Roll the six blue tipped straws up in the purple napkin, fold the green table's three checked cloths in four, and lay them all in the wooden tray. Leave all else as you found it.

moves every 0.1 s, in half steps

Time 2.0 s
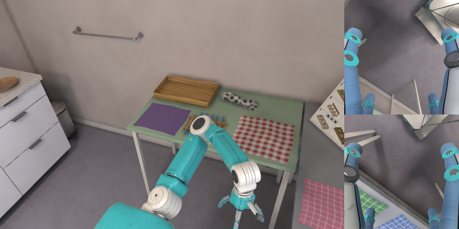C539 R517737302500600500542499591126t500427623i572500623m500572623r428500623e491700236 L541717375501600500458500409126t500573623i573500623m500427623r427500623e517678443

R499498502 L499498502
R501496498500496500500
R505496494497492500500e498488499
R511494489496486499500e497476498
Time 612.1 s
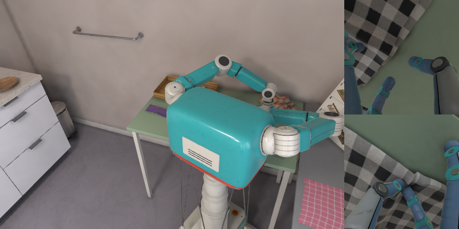C539 R597769505501600502425500567000t500496624i576500622m500509623r423500621e657704466 L613759538500600498418501557031t500522623i592500612m500477623r404500608e552674563

hold
hold
R498498499
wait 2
R498498499500502500500 L498498496
R498498499500504500500 L499500494
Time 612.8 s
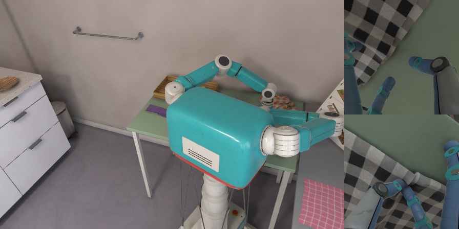C539 R597769504501600501426500567000t500496624i576500622m500509623r423500621e657704465 L613759538500600498418501557031t500522623i592500612m500477623r404500608e552674563

R498496499503506500500 L498500493
R500496497503506500500 L496502492
R500498497503508500500 L497502490
R498498499503508500500 L499502489
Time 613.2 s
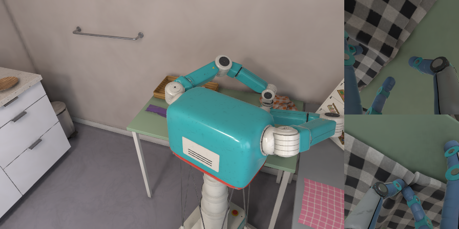C539 R597768504501600503429499570000t500496624i576500622m500509623r423500621e657705465 L613760537500600498418501557031t500522623i592500612m500477623r404500608e553675563

R498498499503508500500 L497502488
R498498499503508500500 L497502488
R498498499501508498500 L497502488
R498496499501508498500 L497502488
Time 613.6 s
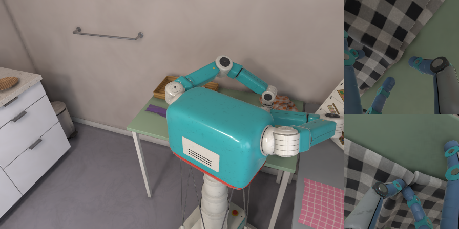C539 R597769504502600505434498575000t500496624i576500622m500509623r423500621e657705465 L612761534500600498418501557031t500522623i592500612m500477623r404500608e553675562

R498496499503510500500 L496504489502500501500
R498498499503508500500 L496504489
R500498500503506500500 L499508489
L497514490
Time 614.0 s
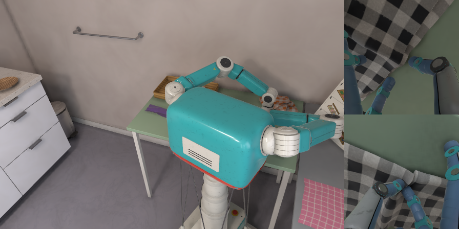C539 R597769504503600506438497579000t500496624i576500622m500509623r423500621e657706464 L612763532499600499418500557031t500522623i592500612m500477623r404500608e554676561

L496518492
L496520495
L497520498
L498518499
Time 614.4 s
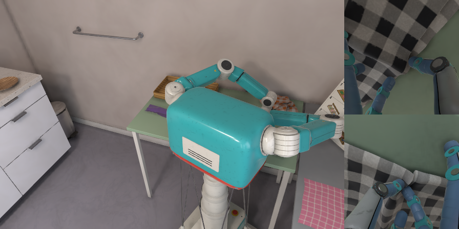C539 R597769504503600506439497579000t500496624i576500622m500509623r423500621e657706464 L611768531499600499418500557031t500522623i592500612m500477623r404500608e555679560

L500514500
L500508500
L498502499
hold
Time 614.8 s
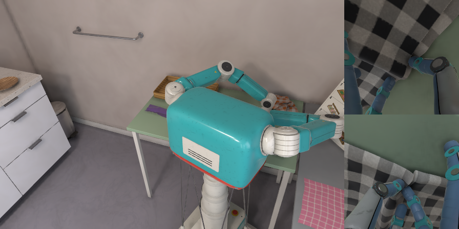C539 R597769504503600506439497579000t500496624i576500622m500509623r423500621e657706464 L612770531499600499418500557031t500522623i592500612m500477623r404500608e555681560

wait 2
L500498497
L498500496
L496502495
L498504496
